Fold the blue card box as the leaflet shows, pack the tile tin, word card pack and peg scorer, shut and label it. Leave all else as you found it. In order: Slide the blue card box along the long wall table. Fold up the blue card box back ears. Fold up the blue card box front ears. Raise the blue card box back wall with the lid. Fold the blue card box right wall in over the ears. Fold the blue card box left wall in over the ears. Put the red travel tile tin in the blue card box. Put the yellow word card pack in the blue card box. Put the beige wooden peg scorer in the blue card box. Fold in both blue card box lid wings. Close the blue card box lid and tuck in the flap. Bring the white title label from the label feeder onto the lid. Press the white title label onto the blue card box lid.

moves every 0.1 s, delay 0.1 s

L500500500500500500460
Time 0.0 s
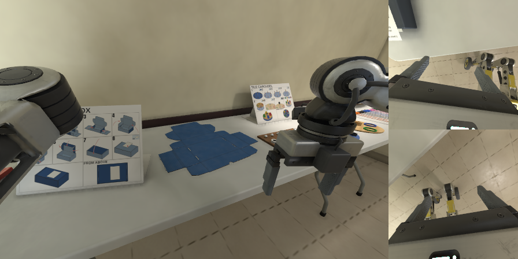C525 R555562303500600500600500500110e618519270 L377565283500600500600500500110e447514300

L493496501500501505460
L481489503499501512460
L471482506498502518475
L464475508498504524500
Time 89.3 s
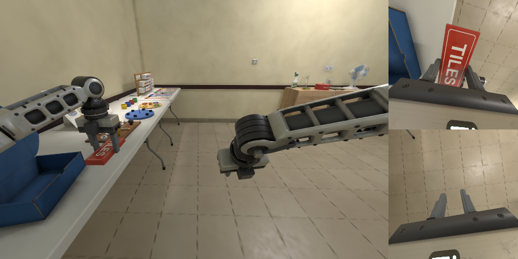C525 R534578336507586550599489505034e597507282 L426571356500600500600500500058e405536290

B533502556
B527501546
B520501534
L501499500 B513500522
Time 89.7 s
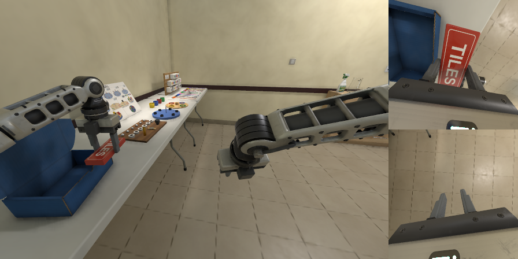C525 R534578336507586550599489505034e595507286 L426572355500600500600500500058e403536290

R501499499 L502499500
R502499499
hold
hold
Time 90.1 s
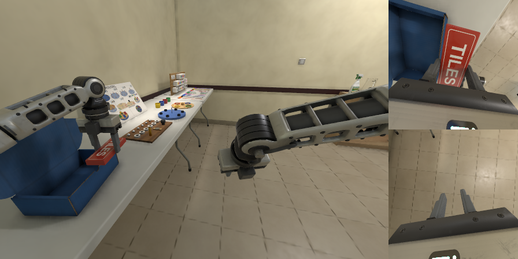C525 R534578336507586550599489505034e595507287 L426571356500600500600500500058e403536290

hold
hold
L487502497
L472505494
L462507492
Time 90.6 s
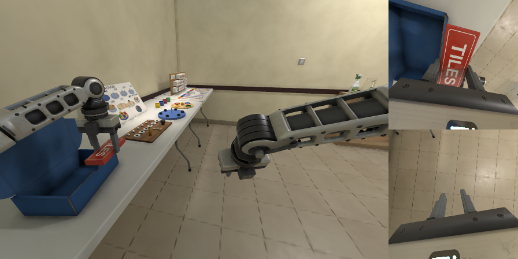C525 R534578336507586550599489505034e595507286 L422572355500600500600500500058e400537288

L459508492
L457509492
L459513492
L471524493
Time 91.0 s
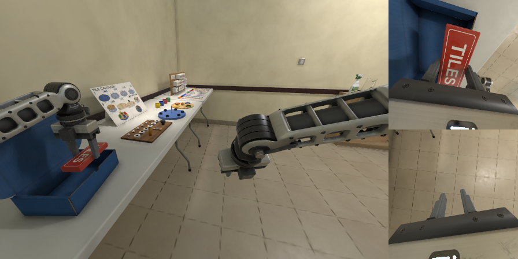C525 R534578336507586550599489505034e595508286 L406576352500600500600500500058e395539283

L483536496
L493540499e495512493
L498539500
L501534500
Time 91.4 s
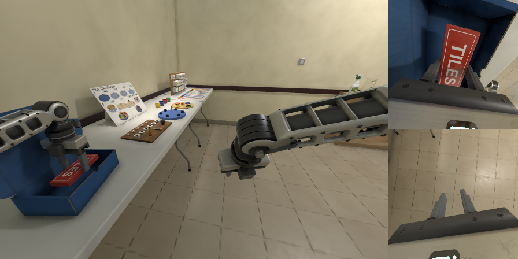C525 R534578336507586550599489505034e595508286 L397592350500600500600500500058e391545278

L501528499
L501517500
L500508500500501500513
hold
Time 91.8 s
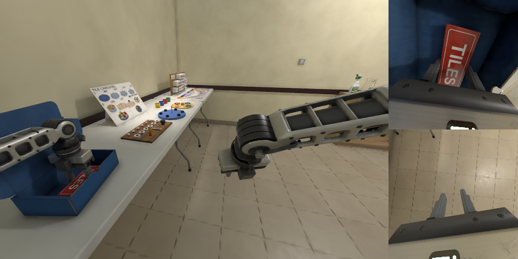C525 R534578336507586550599489505034e595508286 L397602350500600500600500500058e391548278

hold
hold
R502500499499502500500 L500497500
R511498492494512501500 L500482500
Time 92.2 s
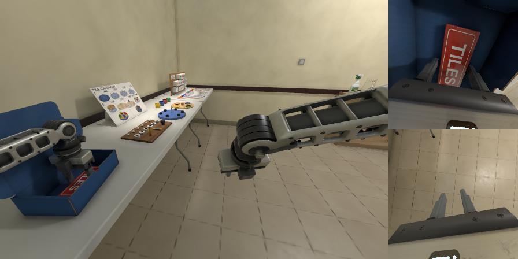C525 R534578336507586550599489505034e595508286 L397603350500600500600500499071e391549278

R520496486490523503534 L500465500
R524495482488528505500 L502453497
R525495481487529506500 L507450493500500500505
R526495481488530507500 L517457483500502500500
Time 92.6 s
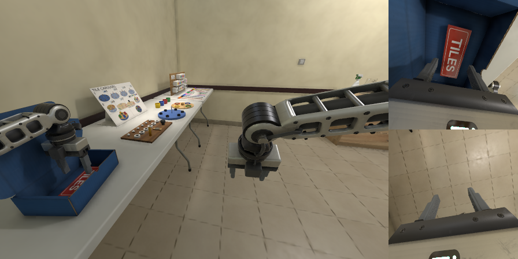C525 R544576328517594529594493468068e599507283 L399584348500600500600500499076e390542278

R526495481489530508500e519502485 L526468473500503500500e489489486
R526495481490529510500e522504482 L533482466499504500500e487494483
R526496482491529511500e526508479 L538492462499504500500
R526496482492530512500e528511475 L540498460499504500500
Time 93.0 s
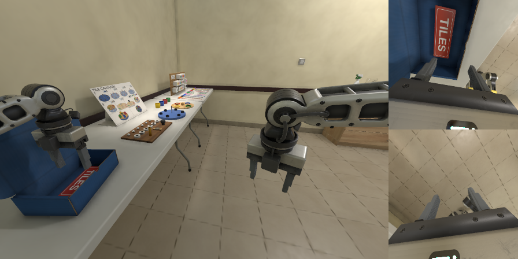C525 R554574321512599510575497434068e606509278 L411574337499600500600501494076e386539273

R523496482494528512500 L539499459499505499500
R514497489496516507500 L539499460499505499500
R505500497498505502500 L539499461499504499500
L536500463499504499500
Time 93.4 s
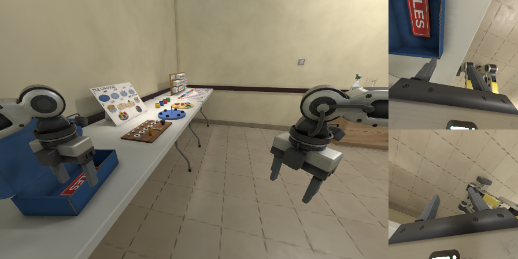C525 R562573315500600500550500414068e617513268 L430573317500600500599500486076e383540267

R500500500 L531499468500503500500
L519500481499502500500
L507501493499501499500
hold
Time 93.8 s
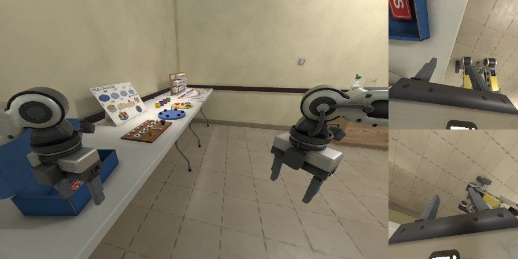C525 R562573315500600500550500414068e617513268 L438573308499600500599501483076e383540268

hold
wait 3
L501500499
hold
L500500500
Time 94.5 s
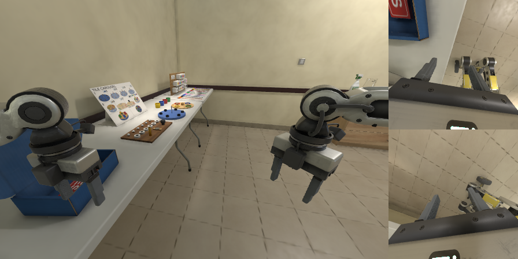C525 R562573315500600500551500414068e617513268 L438573308500600500599500483076e383540268

hold
hold
B498500499
B493500496
B485500491
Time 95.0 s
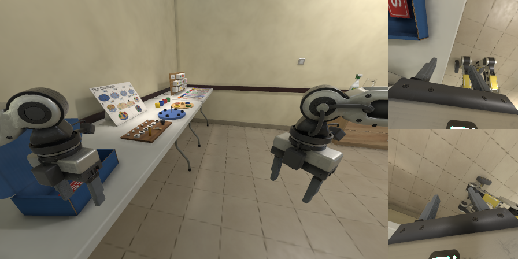C525 R562573315500600500551500414068e617513268 L438573308500600500599500483076e383540268

B478500486
B471501482
B464501477
B457501473
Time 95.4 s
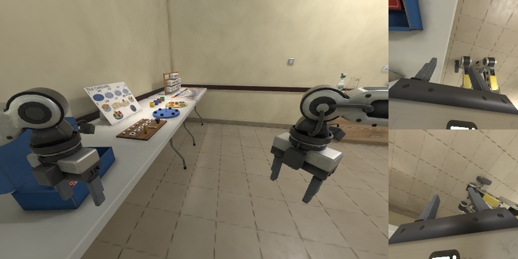C525 R562573315500600500551500414068e616513271 L438573308500600500599500483076e382540269

L501500500 B451501470
L501500500 B446502467
B442502464
B438502461
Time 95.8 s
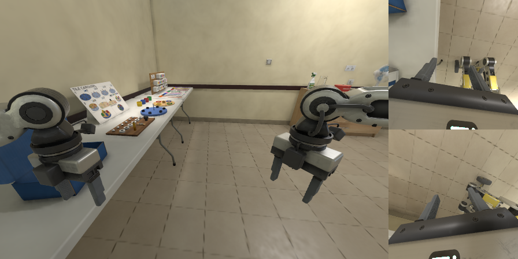C525 R562573315500600500551500414068e616513273 L439573308500600500599500483076e382540270

B435502459
B432503458
B430503457
R500500499 B429503456
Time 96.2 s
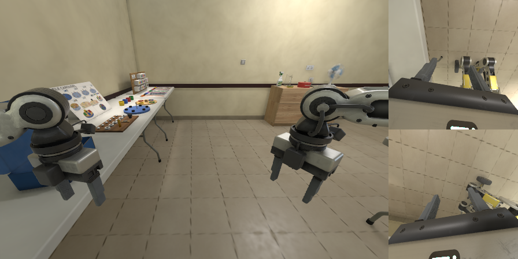C525 R562573315500600500551500414068e617513268 L439573308500600500599500483076e383540268

B430503456
B431503457
B432503458
B434502459
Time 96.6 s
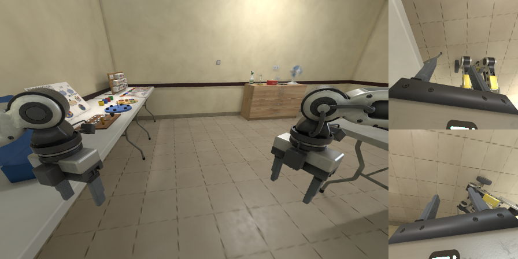C525 R562573315500600500551500414068e616513274 L439573308500600500599500483076e382540270

B437502461
R500500501 B441502463
B446502466
B451501469
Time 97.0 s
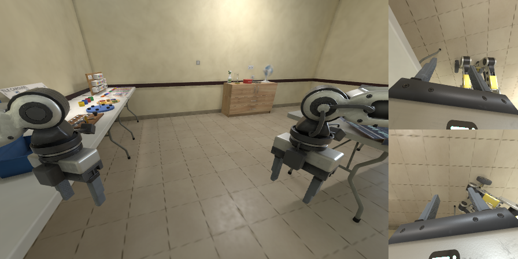C525 R562573315500600500551500414068e617513268 L439573308500600500599500483076e383540268

B457501473
B463501477
B470501481
R499500501 L499500500 B477500486
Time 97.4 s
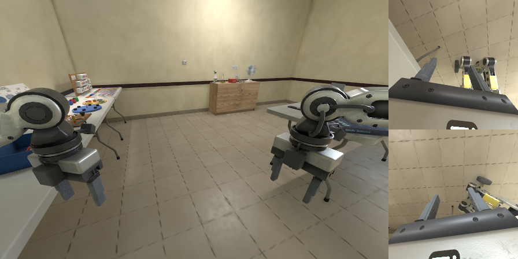C525 R562573315500600500551500414068e616513271 L439573308500600500599500483076e383540269

B485500491
B492500495
B496500496
B493500491
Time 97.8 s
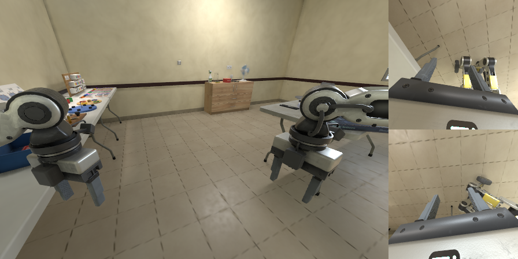C525 R562573315500600500551500414068e617513269 L438573308500600500599500483076e383540268

B485500482
B475501472
R501500498 L501500499 B467501463
L501500500 B460501455
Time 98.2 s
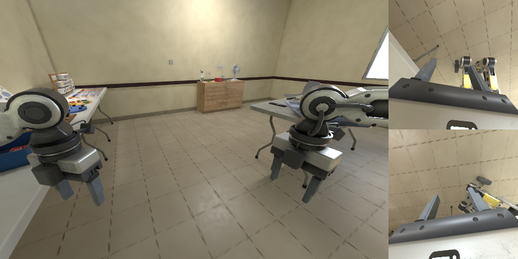C525 R562573315500600500551500414068e616513272 L438573308500600500599500483076e382540268

B454502448
B448503441
R500499500 B443504434
B438504429
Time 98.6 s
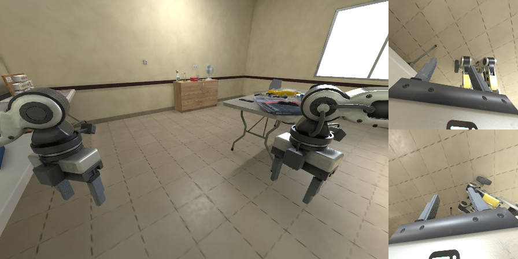C525 R562573315500600500551500414068e617513268 L439573308500600500599500483076e383540268

B435504425
R500500499 B433505423
L500500500 B432505421
L500500500 B431505420
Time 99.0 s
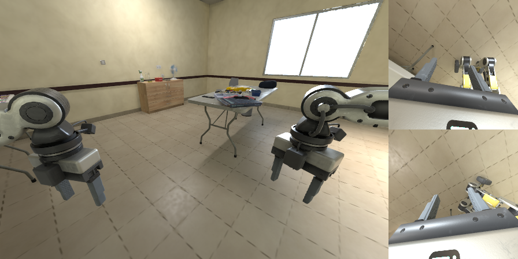C525 R562573315500600500551500414068e615513275 L439573308500600500599500483076e381540268

B431505421
B433505423
B436505426
B439504430
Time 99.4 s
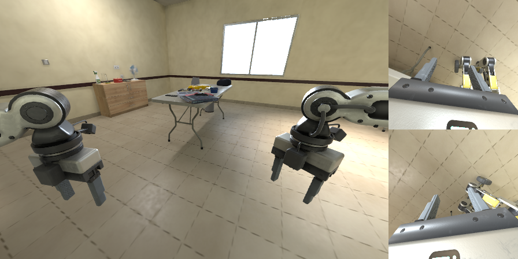C525 R562573315500600500551500414068e615514275 L439573308500600500599500483076e382540269

B444503435
B449503440
B455503447
B461502455
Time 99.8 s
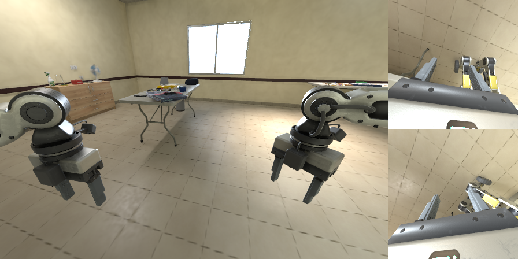C525 R562573315500600500551500414068e616514273 L439573308500600500599500483076e382540269

L499500500 B469501464
R499500501 B477500473
B485500482
R499500501 L499501500 B492500492
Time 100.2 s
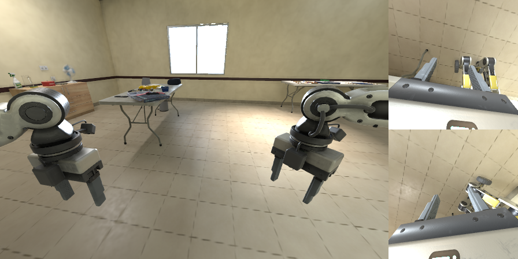C525 R562573315500600500551500414068e616513270 L439573308500600500599500483076e383540268

B494500504
B487500518
B474499533
R499499499 L499499498 B462498547
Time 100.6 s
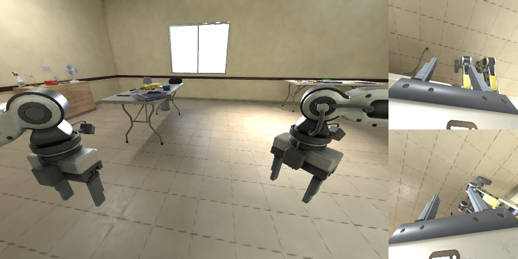C525 R562573315500600499551500414068e617513268 L438573308500600500599500483076e384540270

B453498558
R499500500 B447497565
B445497569
B446496568
